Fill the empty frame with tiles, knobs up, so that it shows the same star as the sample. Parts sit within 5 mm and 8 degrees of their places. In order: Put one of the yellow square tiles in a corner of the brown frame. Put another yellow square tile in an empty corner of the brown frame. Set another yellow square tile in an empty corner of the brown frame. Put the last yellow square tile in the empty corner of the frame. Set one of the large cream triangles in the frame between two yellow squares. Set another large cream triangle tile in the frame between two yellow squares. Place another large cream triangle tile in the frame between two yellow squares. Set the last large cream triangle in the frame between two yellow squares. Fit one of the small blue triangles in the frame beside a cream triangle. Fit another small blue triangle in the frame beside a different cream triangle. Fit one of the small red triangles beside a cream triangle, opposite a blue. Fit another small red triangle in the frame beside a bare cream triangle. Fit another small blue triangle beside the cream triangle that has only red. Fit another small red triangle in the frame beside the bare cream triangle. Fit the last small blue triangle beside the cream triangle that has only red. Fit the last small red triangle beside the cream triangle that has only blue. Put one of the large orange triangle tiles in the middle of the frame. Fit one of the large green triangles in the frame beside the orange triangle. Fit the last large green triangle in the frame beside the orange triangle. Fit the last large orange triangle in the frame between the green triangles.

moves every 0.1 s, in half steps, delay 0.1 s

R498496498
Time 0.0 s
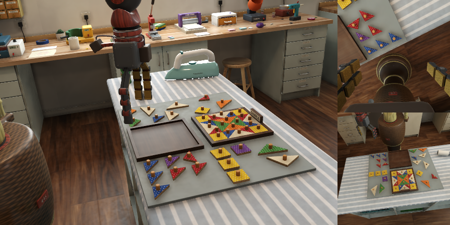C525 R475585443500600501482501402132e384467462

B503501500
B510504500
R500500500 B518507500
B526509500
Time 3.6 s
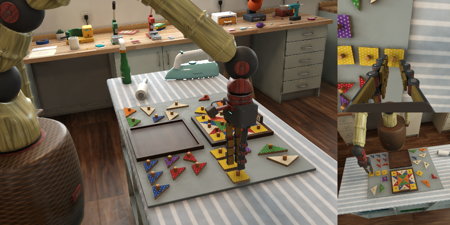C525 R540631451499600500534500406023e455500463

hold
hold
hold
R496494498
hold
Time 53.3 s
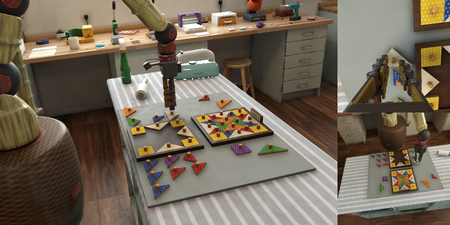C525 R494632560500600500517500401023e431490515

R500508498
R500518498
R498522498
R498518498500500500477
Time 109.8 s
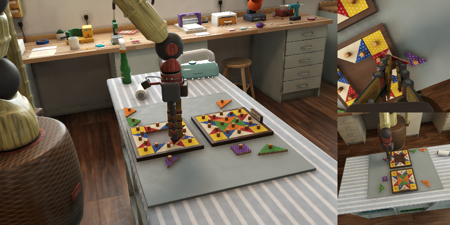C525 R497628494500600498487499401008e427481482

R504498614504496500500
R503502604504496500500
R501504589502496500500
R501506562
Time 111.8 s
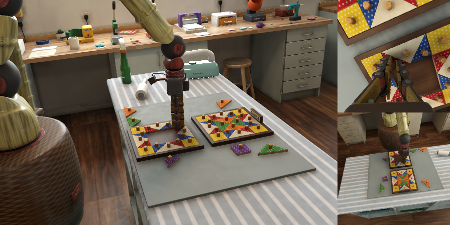C525 R500637526500600500490500401009e435489499

hold
hold
hold
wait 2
R498484500
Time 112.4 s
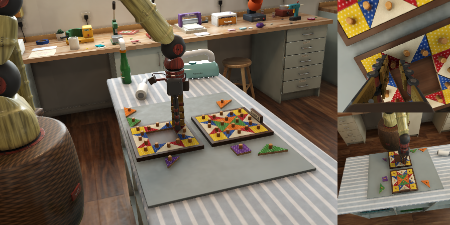C525 R500637526500600500490500401023e435489499

R500472502
R507468509500496498500
R517472520500492500500
R538480544500488500500
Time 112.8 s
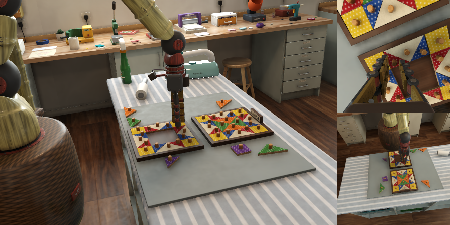C525 R501633527500600500491500400023e433487499

R558488565500482500500
R573494584500476500500
R580496593500474500500
R584496597502472500500
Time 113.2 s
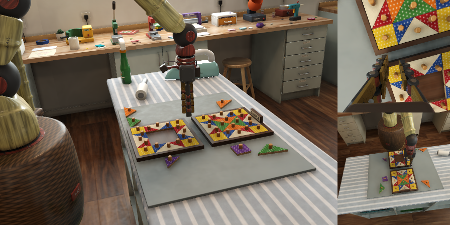C525 R512630541500600499504499400023e440493506

R584494595502472498500
R582496595502472498500
R582498595502474498500
R575500588502476498500
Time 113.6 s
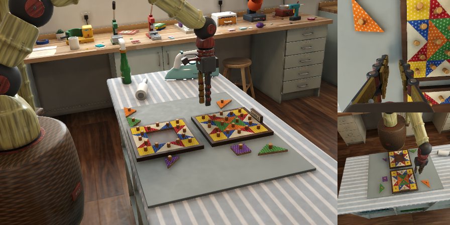C525 R531630563499600499525499403023e451508518

R563502573502478498500
R544504551502484498500
R528504533504490498500
R512498515
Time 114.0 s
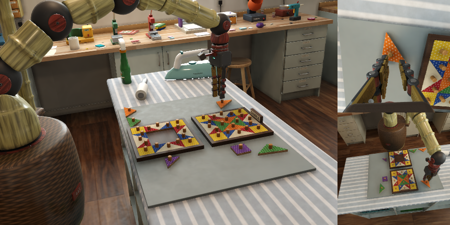C525 R545632580499600499540499408023e460526527

R502494502502498498500
R496496497
hold
R498500498
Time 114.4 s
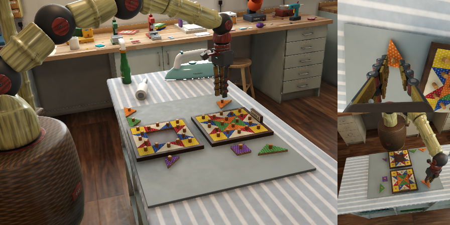C525 R547632582500600500543500410023e461529528

R498508498
R498518496
R498522496
R498518498500500500477
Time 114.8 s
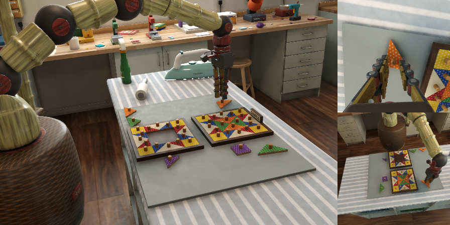C525 R547635582500600500543500409023e462530529

R496510498
R496504498
hold
hold
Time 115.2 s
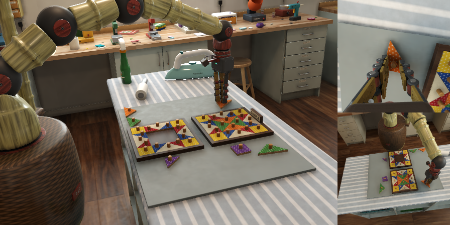C525 R547639582500600500542500409020e462532529

hold
hold
hold
hold
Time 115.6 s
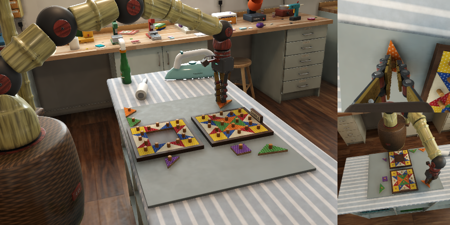C525 R547639582500600500542500409009e463533529

hold
hold
R496494497
hold
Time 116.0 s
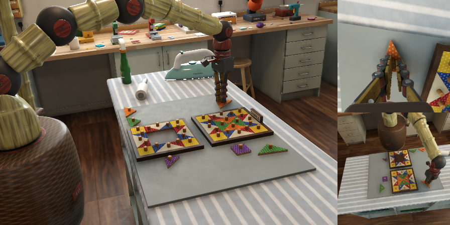C525 R547639582500600500542500409008e462533529

R496494497
hold
hold
R496476498
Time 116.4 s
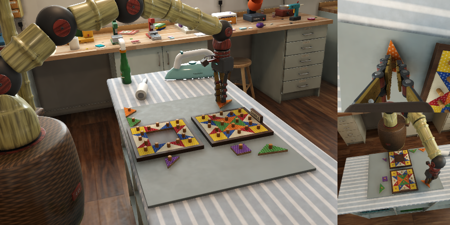C525 R547638581500600500542500409008e462532529

R496456497
R488448487500502498500
R477456475500506500500
R460468452500510500500
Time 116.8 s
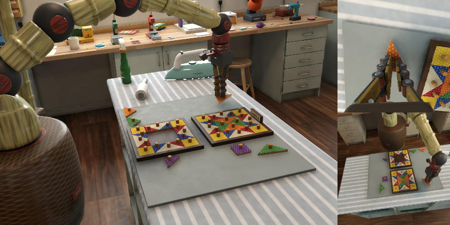C525 R546631580500600500541500409008e461527528

R445480432500516500500
R431488416500520500500
R424492406500522502500
R420496403500524502500
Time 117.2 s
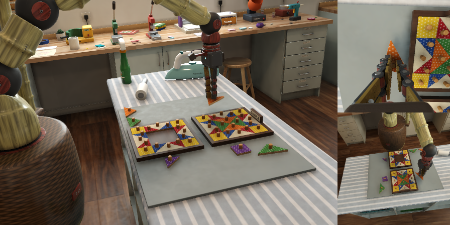C525 R534628564501600501529500404008e453510519

R420498403498524502500
R420498403498524502500
R420496405498524502500
R422496403498524502500
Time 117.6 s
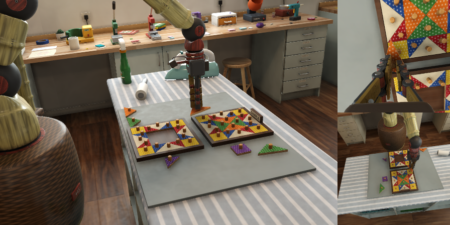C525 R517628543501600501511501401008e442495508

R422496403498522502500
R420498403498524502500
R422500405498524500500
R429502414500520500500
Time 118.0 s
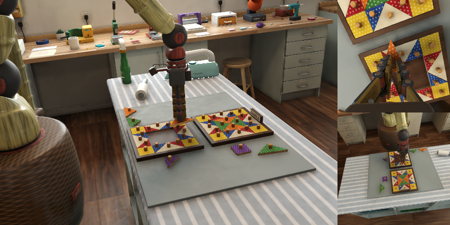C525 R500628522501600501493501400008e431485496

R439504427500518502500
R455506445498514502500
R474506465498508500500
R486502484498504500500
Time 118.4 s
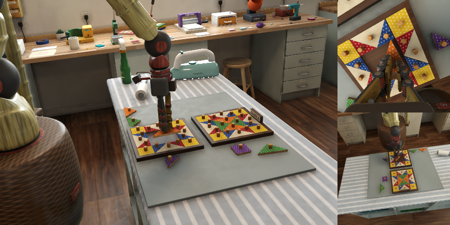C525 R488630507501600501481501402008e423480489

hold
hold
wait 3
R500498498
hold
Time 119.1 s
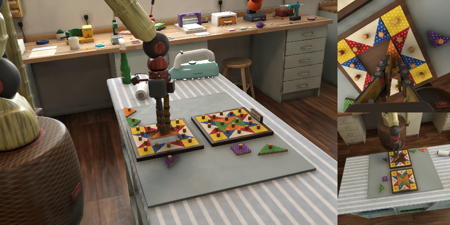C525 R487630506500600500480500402008e422480488

hold
hold
R498508498
R498518500
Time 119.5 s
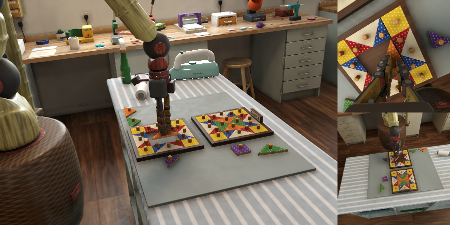C525 R488630506500600500480500402008e423480488

R498522500
R498520498
R498516498
R498508496
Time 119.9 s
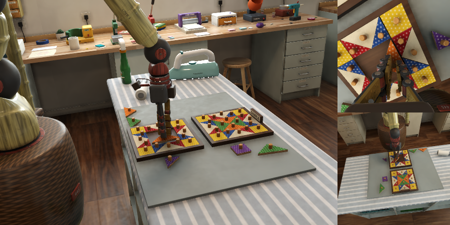C525 R488635507500600500480500402008e426482489

R498502496
R499500494500500500515
hold
hold
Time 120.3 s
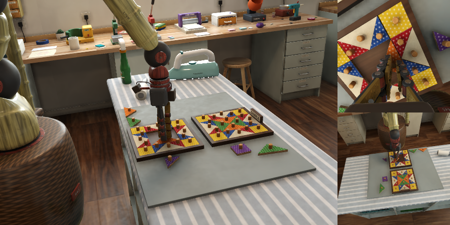C525 R488637506500600500480500402008e427483489

hold
hold
hold
hold
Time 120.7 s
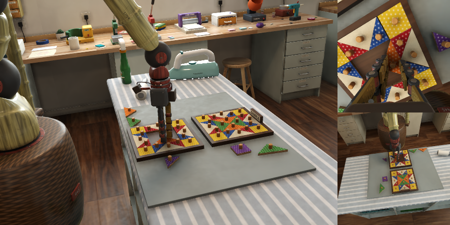C525 R488637506500600500480500402024e427483489

hold
R498484498
R500472498
R511468495
R527474491
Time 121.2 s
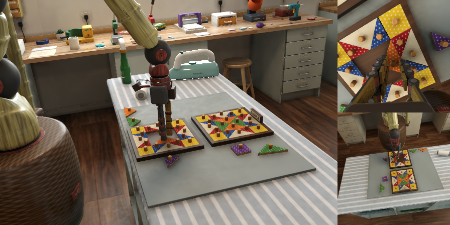C525 R488634506500600500480500402024e426482489

R557480485500504500500
R584488478500506500500
R607494471500506500500
R619496468500506500500
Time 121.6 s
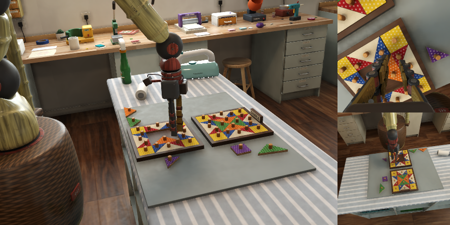C525 R500631503500600500478500403024e431484487

R623496467500506500500
R623496467500506498500
R621496467500506496500
R621494467500506496500
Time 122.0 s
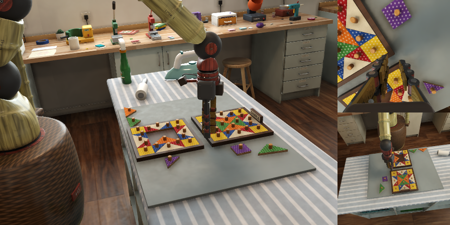C525 R528631496499600500473500404024e447494484

R623496467500508498500
R623498467500508498500
R611502470500506496500
R594504475500504496500
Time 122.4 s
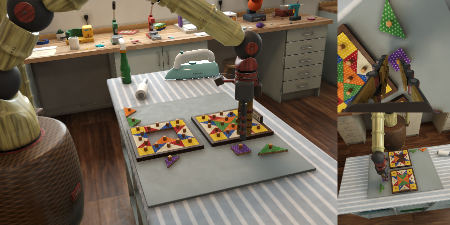C525 R555631489498600500468500405024e464509481

R566504482
R543502489500502496500
R517498494
R502496498500502498500
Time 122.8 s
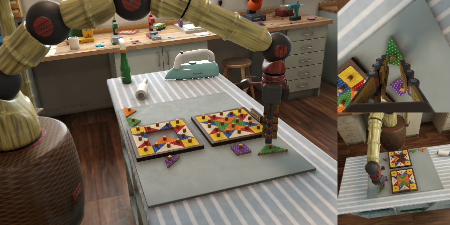C525 R571633485499600500466500406024e473523480

hold
hold
hold
hold
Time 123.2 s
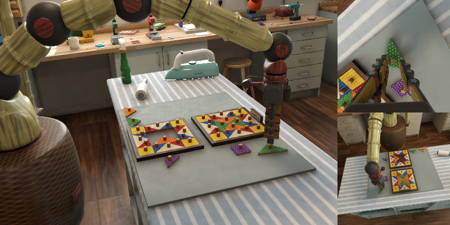C525 R572632485500600500465500406024e473523479

R498506498
R498518498
R496524498
R498518498500500500476
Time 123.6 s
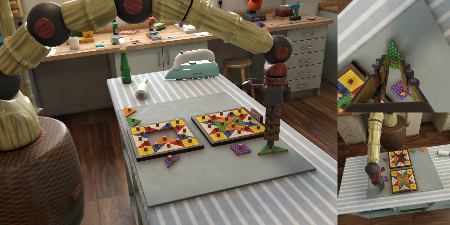C525 R572635485500600500466500406024e474525480

R498510498
R498504498
hold
hold
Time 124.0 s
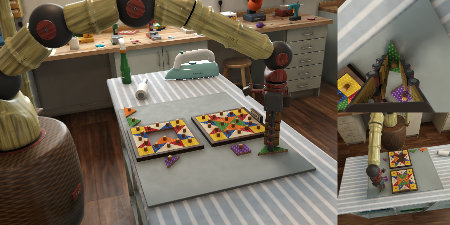C525 R572639485500600500465500406023e475527480

hold
hold
hold
hold
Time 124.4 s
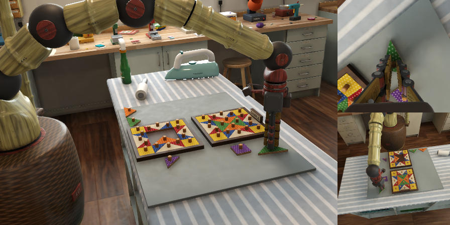C525 R572639485500600500465500406009e475527480

hold
hold
R496494498
hold
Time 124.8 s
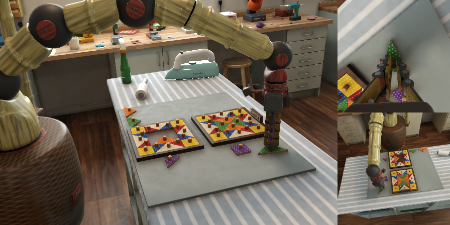C525 R572639485500600500465500406008e475527480

R496496498
hold
hold
R496476498
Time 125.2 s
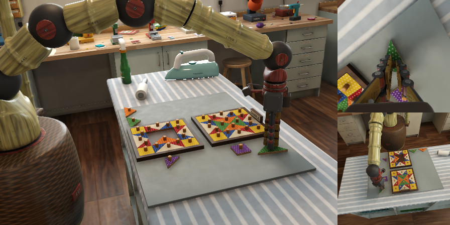C525 R572638485500600500465500406008e475527480

R494456501
R486448504500494498500
R473458507500484500500
R450470516500470500500
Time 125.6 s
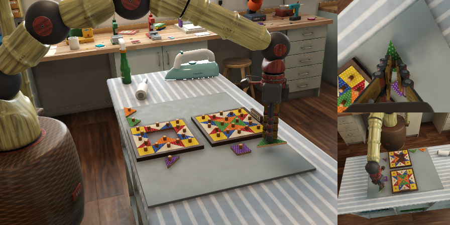C525 R570631486500600500469500405008e472522480

R428480525500458502500
R409488533500446502500
R400494538500440502500
R396496539500438502500
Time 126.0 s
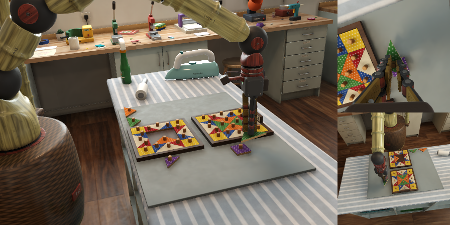C525 R554628492501600500503500400008e463508482

R396496539500436502500
R398496537500436502500
R398498539500438504500
R398496539500438504500
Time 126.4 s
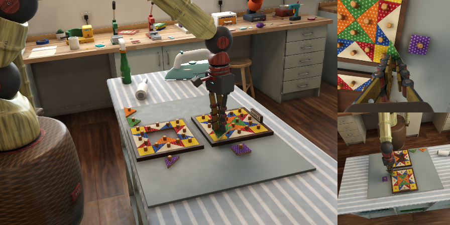C525 R532628501501600500549499413008e449495486

R398496539502436502500
R396498539502436502500
R398500537500438502500
R407502533500444502500
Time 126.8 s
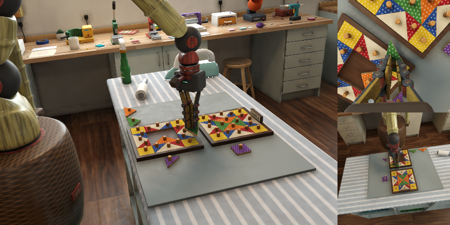C525 R509628509501600500584499446008e436487490

R421504530500452502500
R442506521500466502500
R463506511500478502500
R482502504502488502500
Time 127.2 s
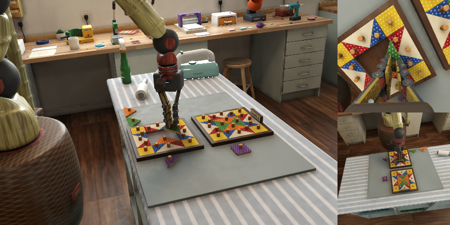C525 R494630515500600499597499475008e427483492

hold
R498496498
hold
hold
R498506500
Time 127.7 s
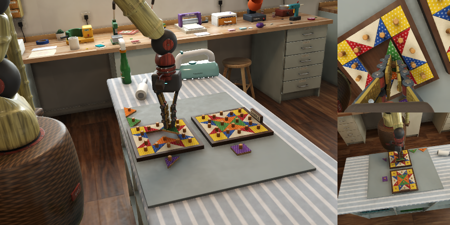C525 R493630516500600500598500479008e426482492

R498518500
R498522498
R500520498
R498516498
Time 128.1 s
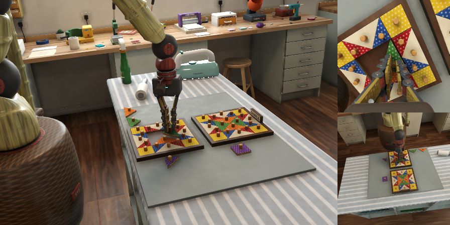C525 R493634516500600500598500478008e429484493

R498510498
R500502498
R502498498500502498515
hold
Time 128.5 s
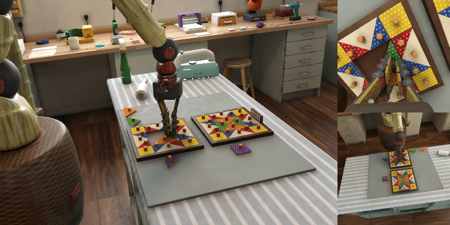C525 R493637516500600500598500478008e430486494

R498496498500500500500
R498496498
hold
hold
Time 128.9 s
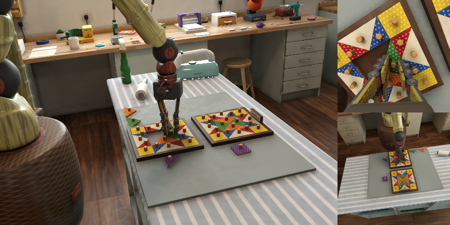C525 R494637516500600500598500478023e430486494

hold
hold
R498484498
R496472500
R489470507500502500500
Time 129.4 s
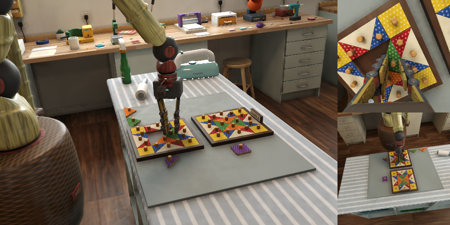C525 R494635516500600500598500478024e430485494

R476474517500506500500
R460480533500512500500
R444486551500518500500
R427494563500522500500
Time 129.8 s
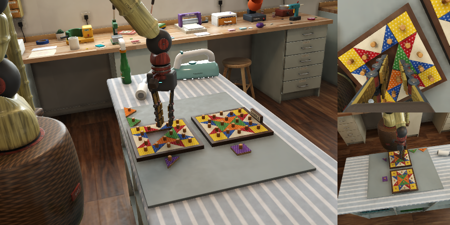C525 R487631522500600500596500471024e424482494

R420496572500524500500
R414498575502524500500
R416500575502524502500
R424502568502522502500
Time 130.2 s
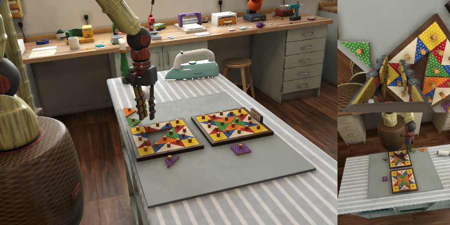C525 R470630538501600499589499455024e415479501

R434504556502520502500
R452504540502514502500
R469504526502510502500
R483502512
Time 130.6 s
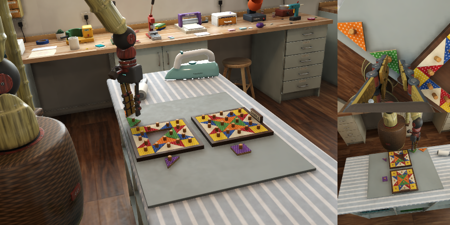C525 R458632549501600499583499444024e410479506

hold
R498498498
hold
hold
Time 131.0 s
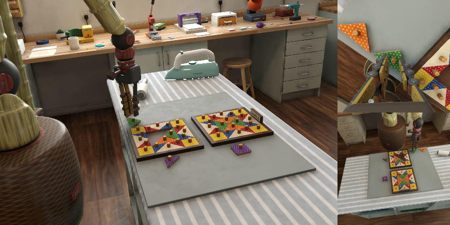C525 R456632550500600500582500442024e409479507

hold
hold
R500498498
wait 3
R498506500
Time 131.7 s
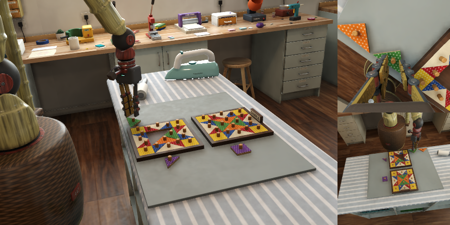C525 R457633550500600500582500442024e410479507

R498518500
R498522498
R498518498500500500476
R498512498
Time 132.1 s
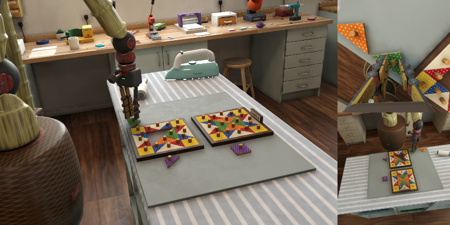C525 R457636550500600500582500442024e412481509

R496506498
hold
hold
hold
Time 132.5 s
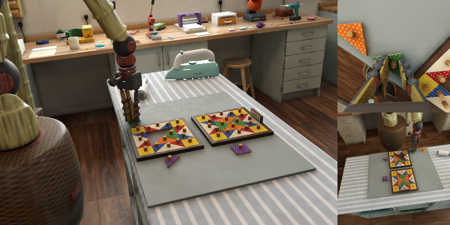C525 R456639550500600500582500442020e413483510

hold
hold
hold
R498478498
